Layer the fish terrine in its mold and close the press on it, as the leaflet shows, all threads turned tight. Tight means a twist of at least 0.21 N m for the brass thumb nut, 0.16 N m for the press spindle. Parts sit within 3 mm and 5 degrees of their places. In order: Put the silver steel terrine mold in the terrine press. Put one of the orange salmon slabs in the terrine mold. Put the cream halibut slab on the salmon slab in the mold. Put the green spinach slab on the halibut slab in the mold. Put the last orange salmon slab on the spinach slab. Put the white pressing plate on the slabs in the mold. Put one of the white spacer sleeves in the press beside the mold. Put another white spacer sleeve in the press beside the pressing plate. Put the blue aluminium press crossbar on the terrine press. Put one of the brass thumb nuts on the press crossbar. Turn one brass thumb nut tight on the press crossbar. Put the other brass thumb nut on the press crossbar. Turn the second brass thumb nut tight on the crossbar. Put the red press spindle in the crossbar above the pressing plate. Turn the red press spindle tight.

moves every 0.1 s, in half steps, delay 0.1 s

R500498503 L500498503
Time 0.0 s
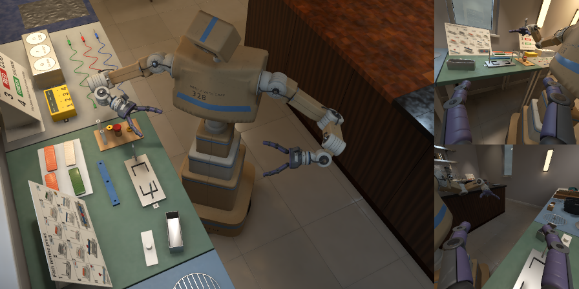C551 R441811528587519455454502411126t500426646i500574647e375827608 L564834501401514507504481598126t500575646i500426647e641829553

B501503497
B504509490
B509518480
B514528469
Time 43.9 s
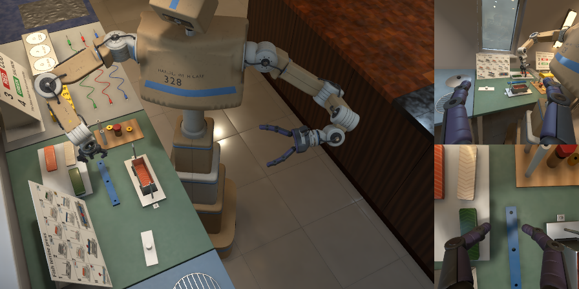C551 R376857514490595530594498535055t500464646i500535646e357751518 L554770468401514490487481597126t500575646i500426647e619766531

R382530536516502509500e496528520
R396528532513502509500e505528507
R408528527510504506500e512528495
R433524519506502505500
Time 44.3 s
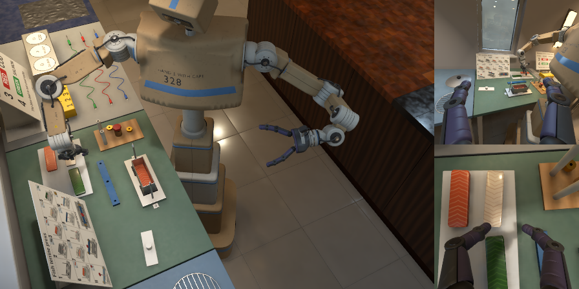C551 R350864522487590542595499532055t500464646i500535646e355756522 L554770468402514490487481597126t500575646i500426647e619766530

R457518513
R481508507500500503500
hold
hold
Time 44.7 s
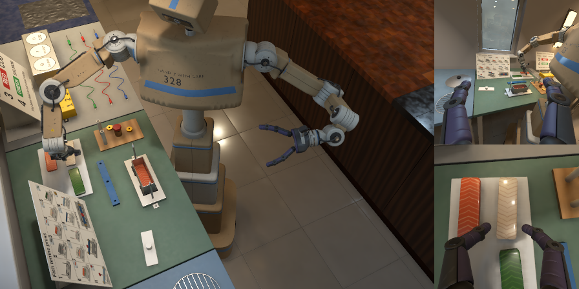C551 R341867524486588545595500531055t500464646i500535646e357760521 L554770468401514490487481597126t500575646i500426647e619766530

hold
hold
hold
R502498501
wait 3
R502510507
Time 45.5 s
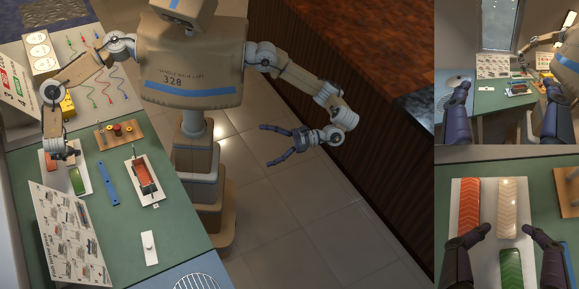C551 R342867524486588545595500531055t500464646i500535646e357760521 L554770468401514490487481597126t500575646i500426647e619766530

R502522510
R500530513
R498530511
R498526511
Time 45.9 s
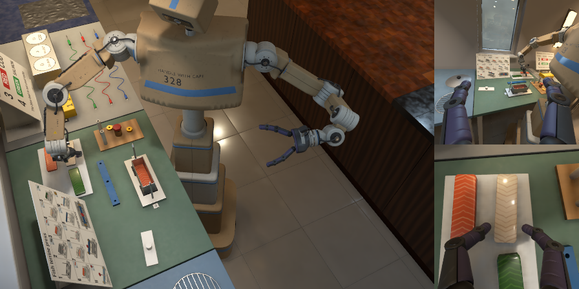C551 R342871525486588545595500530055t500464646i500535646e359763521 L554770468401514490487481597126t500575646i500426647e619766530

R499522510
R499510507
hold
Ri500501501
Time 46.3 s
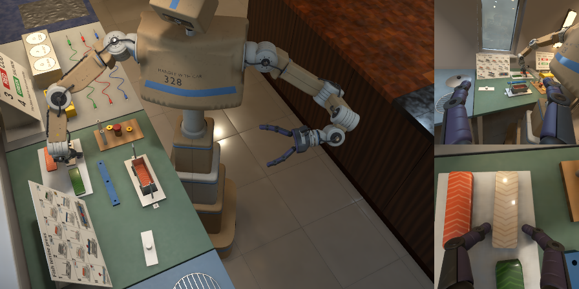C551 R342875527486588545595500530055t500464646i500535646e360766521 L554770468401514490487481597126t500575646i500426647e619766530

hold
Rt500506501i500495501
Rt500505500i500493500
Rt500517496i500476494
Rt500528491i500461485
R500504503t500529490i500461483
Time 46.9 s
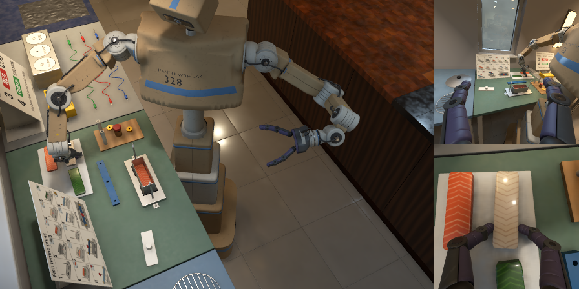C551 R341876527485588545595500530039t500470645i500526645e360766521 L554770468401514490487481597126t500575646i500426647e619766530

Rt500529490
Ri500463484
hold
hold
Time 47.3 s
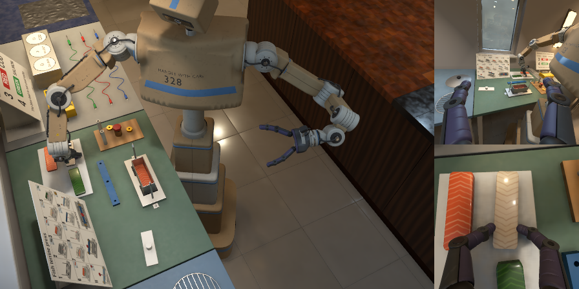C551 R341876527485588545595501530036t500472645i500525645e360767521 L554770468401514490487481597126t500575646i500426647e619766530

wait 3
R503500503
R503488503
R500472503
R499462502t500524491i500466485
R500462503t500523492i500467487
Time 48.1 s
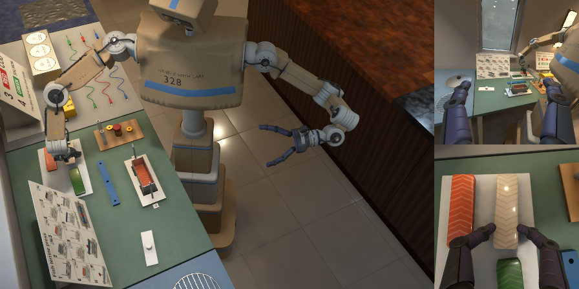C551 R341872527485588544595500531036t500473645i500525645e359764522 L554770468401514490487481597126t500575646i500426647e619766530

R500476503i500468487
Rt500522492
hold
hold
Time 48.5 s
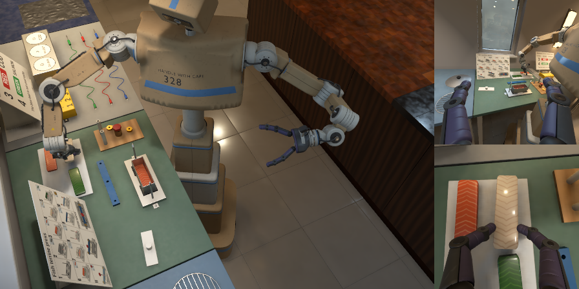C551 R341869527486588544595500531036t500473645i500526645e356760523 L554770468401514490487481597126t500575646i500426647e619766530

R513482498498498499500
R529466494496498499500
R551446486493498499500
R571436479493498499500
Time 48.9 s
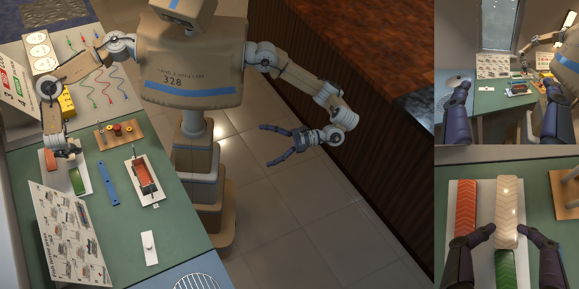C551 R345865526486589542595500532036t500473645i500526645e354758524 L554770468401514490487481597126t500575646i500426647e619766530

R587426472493496496500
R598422468493496496500e500460484
R598424468493496496500e509460471
R602424467493496496500e521454454
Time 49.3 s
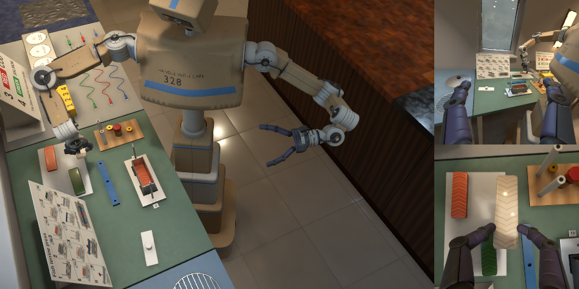C551 R363850519486592536594501534036t500473645i500526645e352749525 L554770468401514490487481597126t500575646i500426647e619766530

R603428469493498496500e530454447
R607430468493498496500e542448436
R608434466493496496500e553446429
R609438465493496496500e567444428
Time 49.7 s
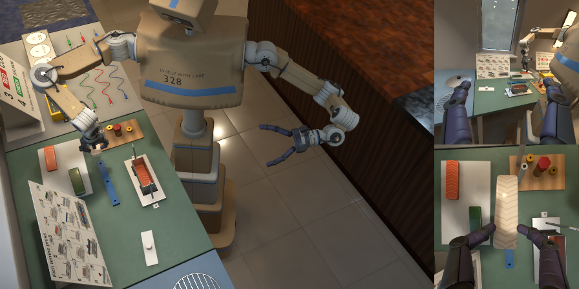C551 R382838513487595530593502536036t500473645i500526645e357740516 L554770468401514490487481597126t500575646i500426647e619766530

R612444465494496495500e574450432
R614452466494498495500e579464439
R618462464493498496500e589470439
R616478463493496496500e602470443
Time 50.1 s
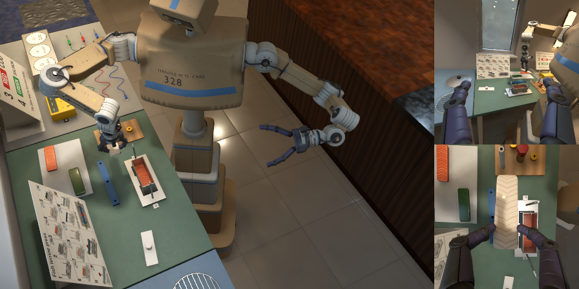C551 R407825504488596523592502539036t500473645i500526645e371730502 L554770468401514490487481597126t500575646i500426647e619767530

R615506464491496495500e605494448
R605536466491496495500e597526457
R578568477
R546584487495498496500
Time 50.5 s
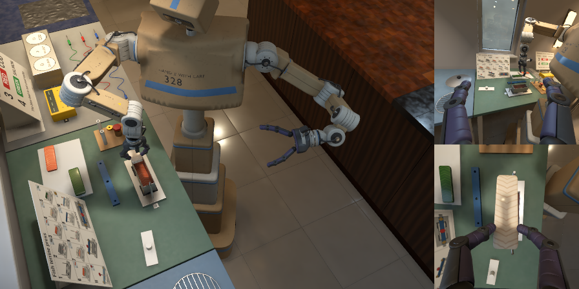C551 R430829496489598518591503541036t500473645i500526645e392729491 L555770468401514490487481597126t500575646i500426647e619766531

R518574494
R503552500
R496526502
hold
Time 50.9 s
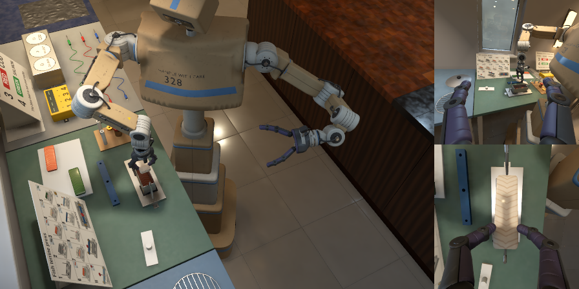C551 R435843495490598517591502542036t500473645i500526645e399740489 L554770468401514490487481597126t500575646i500426647e619767531

hold
hold
hold
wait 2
R496498505
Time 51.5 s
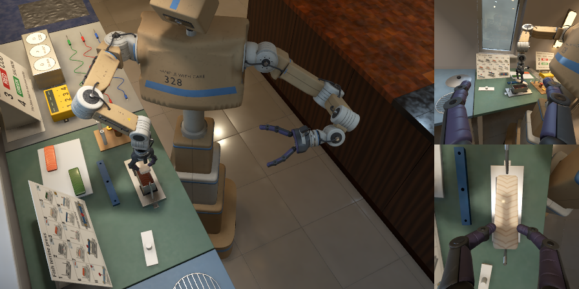C551 R434843495490598516591502542036t500473645i500526645e399741489 L554770468401514490487481597126t500575646i500426647e619767531

hold
hold
hold
R496508502498500499500
R496522502495500496500
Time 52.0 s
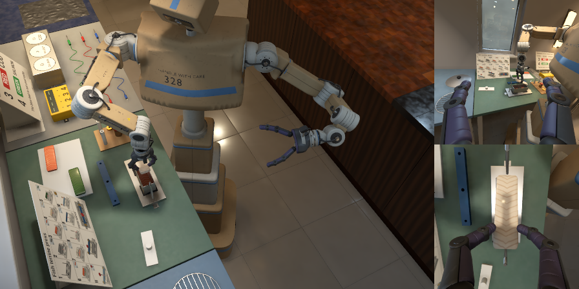C551 R434843495491598516591502542036t500473645i500526645e399741489 L554770468401514490487481597126t500575646i500426647e619767531

R496534505
R496538505
R496538505
R498538506
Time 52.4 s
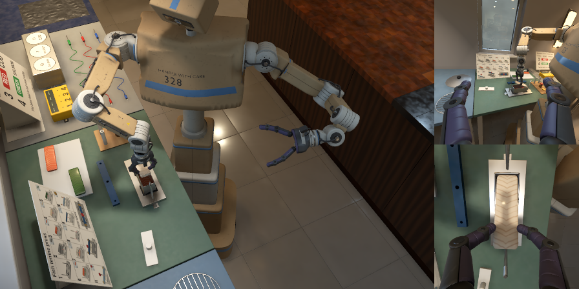C551 R434850495492599514591501542036t500473645i500526645e399746489 L554770468401514490487481597126t500575646i500426647e619767531

R498534506
R496526505
R496512505
R499502502
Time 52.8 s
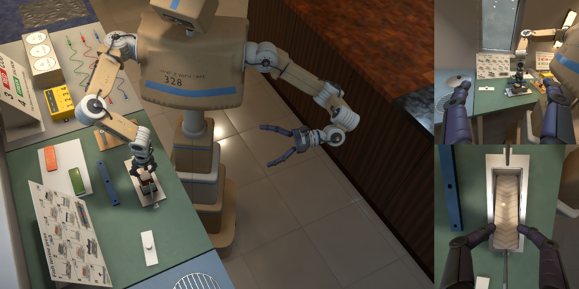C551 R434857496492599515591501542036t500473645i500526645e400752490 L554770468401514490487481597126t500575646i500426647e619767531

Rt500521493
hold
hold
hold
R497498503t500511497i500483495
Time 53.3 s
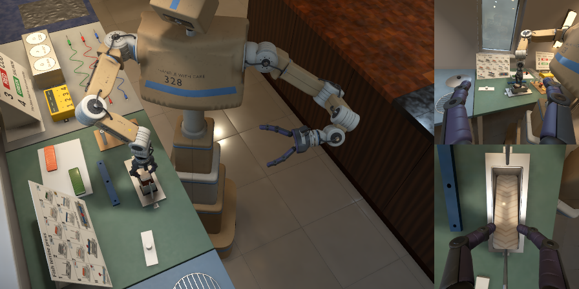C551 R434858495492599514591501542036t500472645i500525645e400752490 L554770468401514490487481597126t500575646i500426647e619767531

Rt500501500i500500501
Rt500498500i500502500
Rt500496500i500504500
Rt500494500i500507500
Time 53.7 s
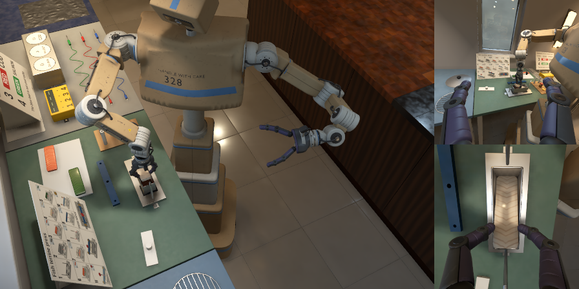C551 R434858495492599514591501542039t500471645i500527646e400752490 L554770468401514490487481597126t500575646i500426647e619767531

Rt500494500i500508500
hold
Rt500498501
Ri500502501
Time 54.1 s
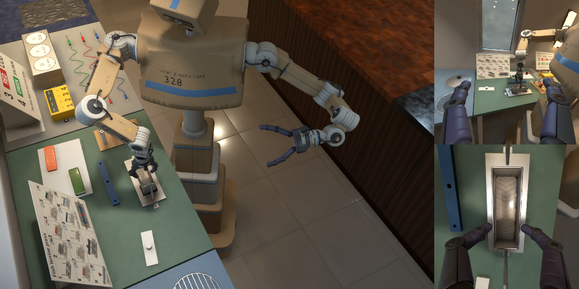C551 R434858495492599514591501542053t500465645i500534646e400752490 L554770468401514490487481597126t500575646i500426647e619767531

hold
hold
R499478502
R500458500500502500500
R496442499500514500500
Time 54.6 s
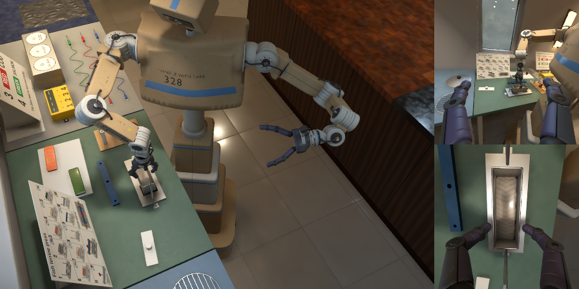C551 R434856495492599514591501542056t500464646i500536647e399751490 L554770468401514490487481597126t500575646i500426647e619767531

R489442498502530501500
R470462498506552502500
R453488499510572501500
R438506499510584501500
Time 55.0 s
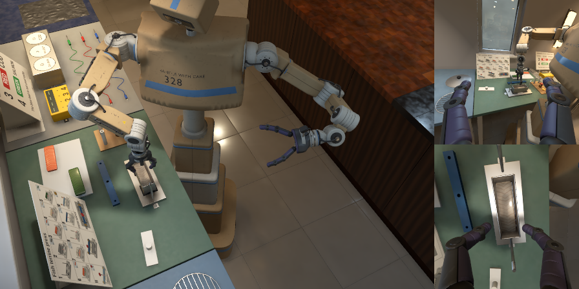C551 R432846495494598517597502523056t500464646i500536647e393745491 L554770468401514490487481597126t500575646i500426647e619767531

R433510498508586499500e418510540
R429512500508586497500e417510547
R428514501507584495500e418514556
R423516500508586494500e417514566
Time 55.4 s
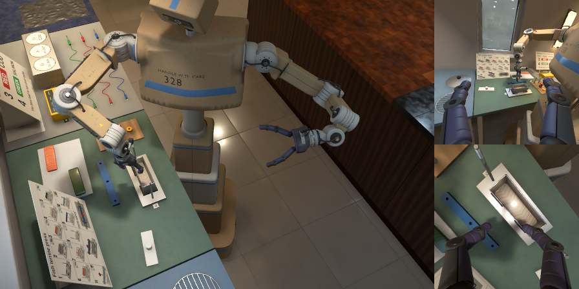C551 R419848494507597523593501464056t500464646i500536647e376747499 L554770468401514490487481597126t500575646i500426647e619766531

R423516500507584492500
R419518502507586492500
R421518503504584493500
R419520502502586491500
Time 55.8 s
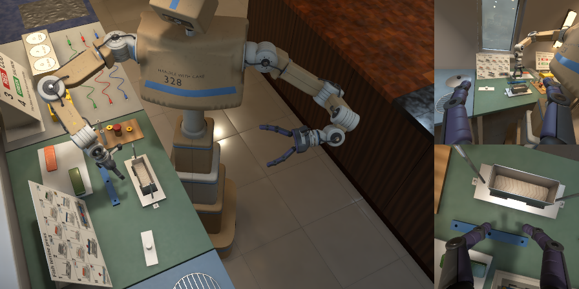C551 R404852494525595518556501417056t500464646i500536647e360750514 L554770468401514490487481597126t500575646i500426647e619766531

R419520502499584492500
R419520502499584492500
R421520503499584492500
R421522503497586492500e474500570
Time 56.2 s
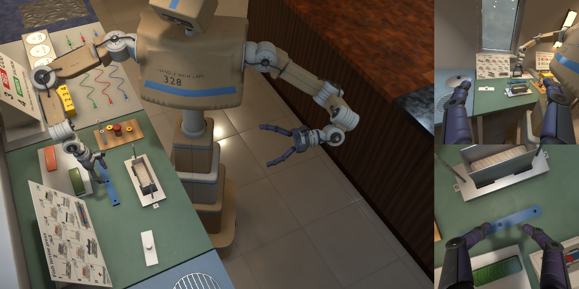C551 R388856493536593501499501400056t500464646i500536647e350752531 L554770468401514490487481597126t500575646i500426647e619766531

R421522503494586492500e479498564
R421524503492586493500
R424524503492584493500
R432522502491576495500
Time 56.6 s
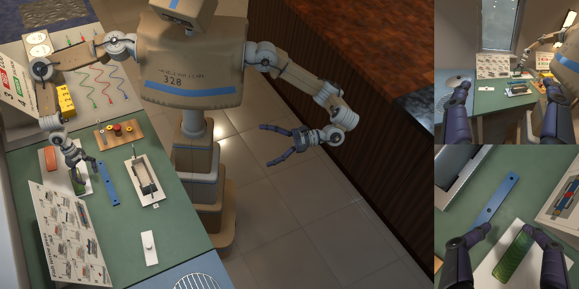C551 R372861493534591477442501419056t500464646i500536647e345752544 L554770468401514490487481597126t500575646i500426647e619766530

R443520501493566496500
R459520502494546498500
R473516501496524499500
R486510501497510500500
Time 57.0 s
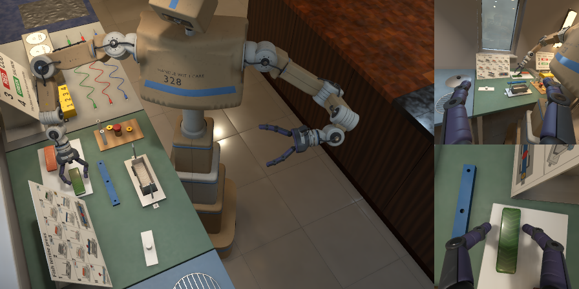C551 R359866492522589460412501453056t500464646i500536647e345754549 L554770468401514490487481597126t500575646i500426647e619766530

hold
hold
hold
hold
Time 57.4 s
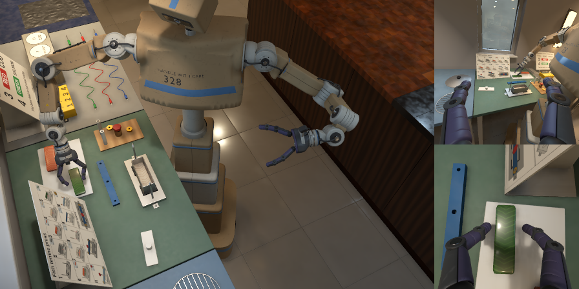C551 R357867492520588458410500457056t500464646i500536647e345756549 L554770468401514490487481597126t500575646i500426647e619766530

hold
R506498500
hold
hold
hold
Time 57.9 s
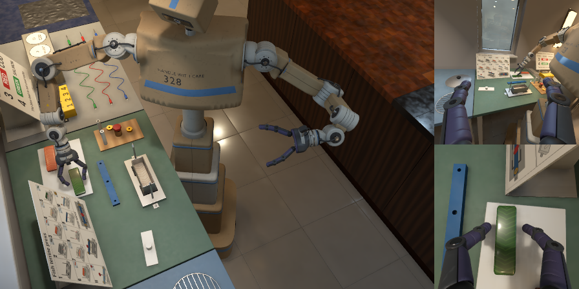C551 R357868492520588458410500457056t500464646i500536647e345756549 L554770468401514490487481597126t500575646i500426647e619766530

R504508498
R508518494
R509526492
R508528491
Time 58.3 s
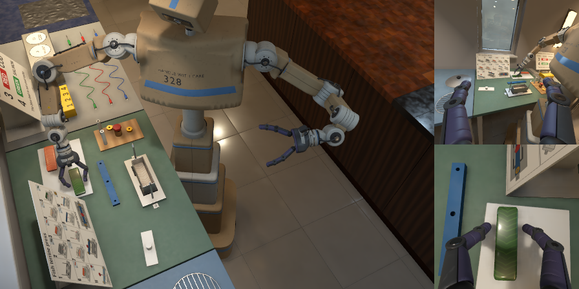C551 R358870491521588458410500457056t500464646i500536647e346758548 L554770468401514490487481597126t500575646i500426647e619766530

R505528494
R505522494
hold
hold
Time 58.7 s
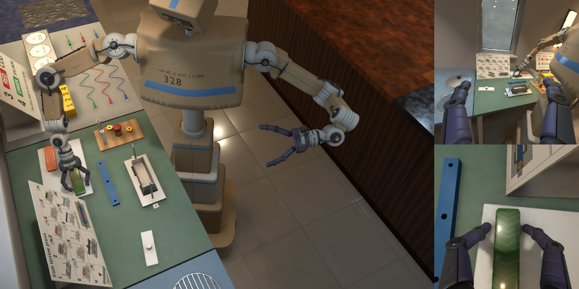C551 R359875489520588458410500457055t500464646i500536646e348763545 L554770468401514490487481597126t500575646i500426647e619766530

R500502503t500499500
hold
Rt500505500i500494500
Ri500489500
Rt500505500
Rt500505500i500495500
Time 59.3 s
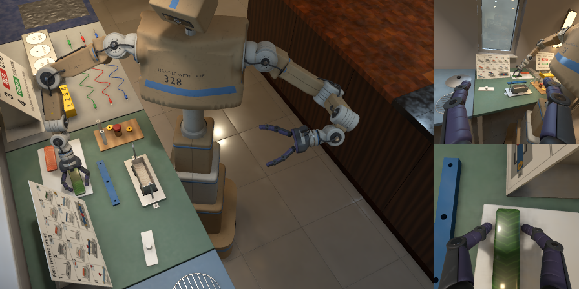C551 R359875489520588457410500457050t500466646i500533647e348763545 L554770468401514490487481597126t500575646i500426647e619766530

Rt500506500i500496500
hold
Rt500510497i500484496
Rt500521493i500468488
Rt500527489i500459481
Rt500525490i500462483
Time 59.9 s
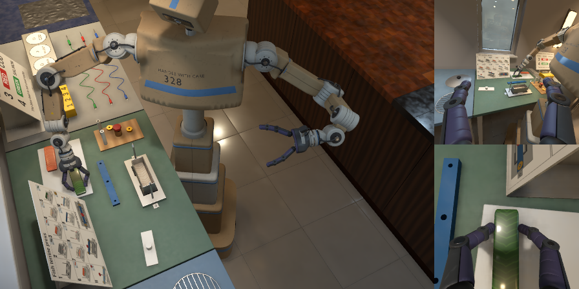C551 R360875489520588458410500457038t500472646i500527646e348763545 L554770468401514490487481597126t500575646i500426647e619766530

Rt500525491i500464485
Rt500523492i500466486
Rt500522493i500467487
Rt500521493i500468487
Ri500468488
Rt500520493i500469488
R499500504
R499486504
R499470504
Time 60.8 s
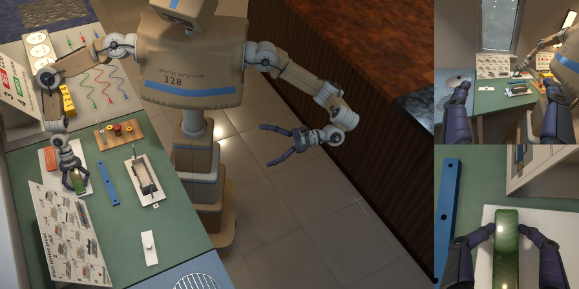C551 R360875489520588458410500457037t500472645i500527646e348763545 L554770468401514490487481597126t500575646i500426647e619766530

R499460502t500518494i500472490
R502464501t500511497i500481495
R502476501t500513497i500479494
Rt500516496i500475492
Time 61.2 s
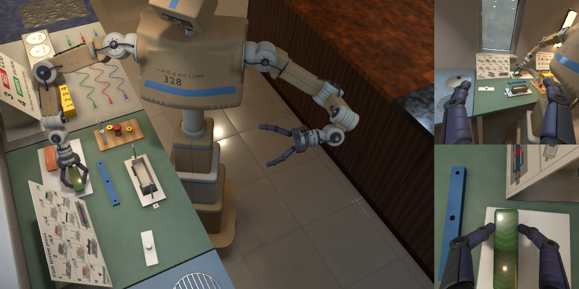C551 R359869489520588458410500457038t500472646i500527646e346758547 L554770468401514490487481597126t500575646i500426647e619766530

Rt500519494i500472490
Rt500521493i500471489
R503494503
R507480504t500520494i500473490
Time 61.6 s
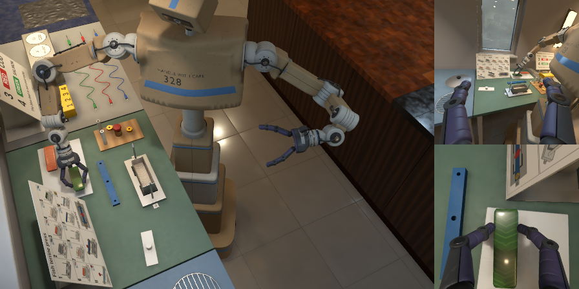C551 R359868489520588458410500457038t500472646i500526646e346757548 L554770468401514490487481597126t500575646i500426647e619766530

R519464503497500500500t500519494
R546452505496500499500i500474491
R574446509494502498500t500518494i500475491
R599446511491502498500
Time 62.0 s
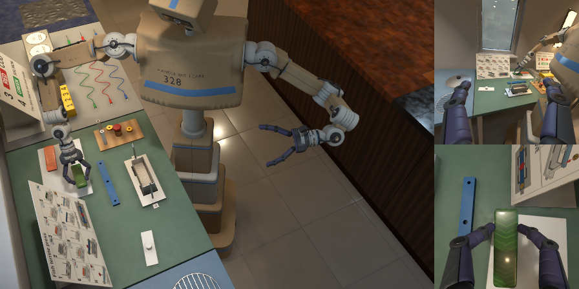C551 R366861490520587456410500457038t500472646i500526646e344754550 L554770468401514490487481597126t500575646i500426647e619766530

R613452510491500498500t500517495e497488500
R620458511491500498500e502504489
R621464509493500496500t500512496i500484494
R623470513494500498500t500487504i500519507
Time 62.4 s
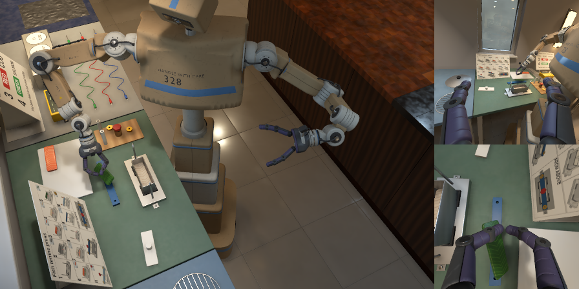C551 R389852491521585451409498458000t500488641i500504638e344751552 L554770468401514490487481597126t500575646i500426647e619766530

R619474512493500499500
R580482508t500488504
Ri500508502
R502498501498500499500
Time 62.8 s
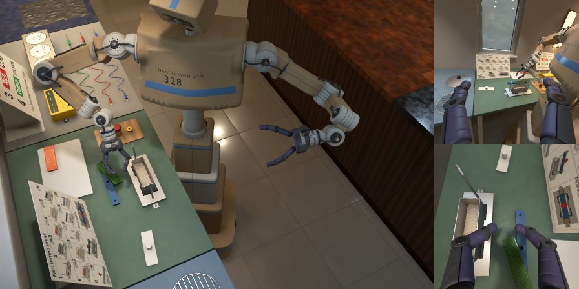C551 R408848492521583448409497458033t500474646i500523646e346759546 L554770468401514490487481597126t500575646i500426647e619766530

hold
hold
R487500515497492503500t500498500i500503500
R474504530495486506500t500489500i500512500
